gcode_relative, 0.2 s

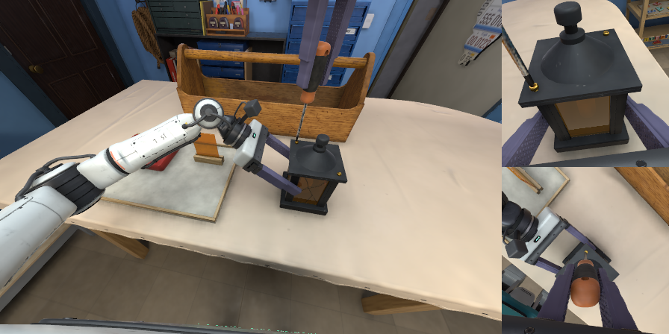R 496 -90 304, 0 1 -100, 45 -89 -1, 33. L 452 -93 83, -11 -82 -57, -99 14 0, 102. Base. Camera 151 5 416, 69 4 -72, 6 -100 0

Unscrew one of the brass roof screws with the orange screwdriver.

T1 G91 G1 X-0.1 Y0.2 Z0.7 A-0.5 B0.0 C-25.1 S0.2
T2 G91 G1 X0.0 Y0.0 Z0.0 A0.0 B0.0 C0.0 S88.0
